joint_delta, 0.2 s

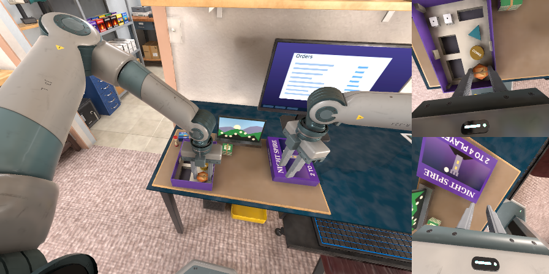R joints 101 44 -104 122 -86 81 -34, 504 -198 117, 0 0 -100, -93 -36 0, 36. L joints 108 23 -126 124 89 -57 100, 465 94 41, 0 0 -100, 6 -100 0, 45. Torso joints 610. Base. Camera 136 15 588, 70 14 -70, 19 -98 0

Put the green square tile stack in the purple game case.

L505501504501507497498511 B500500500
